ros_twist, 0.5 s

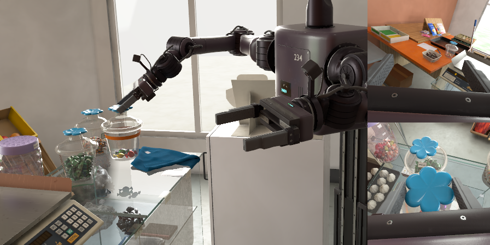R 518 -443 234, 78 -19 -60, -24 -97 0, 73. L 513 447 377, 100 -3 -7, -2 -99 13, 110. Base. Camera 883 1260 638, -31 -91 -26, -94 34 -6

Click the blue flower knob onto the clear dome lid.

right_twist: {linear: {x: -0.049, y: -0.181, z: -0.021}, angular: {x: 0.00, y: -0.01, z: -0.16}}
right_gripper: {position: 0.065}
left_twist: {linear: {x: 0.000, y: -0.001, z: 0.000}, angular: {x: 0.00, y: 0.00, z: 0.00}}
left_gripper: {position: 0.110}
cmd_vel: {linear: {x: 0.000, y: 0.000}, angular: {z: 0.000}}
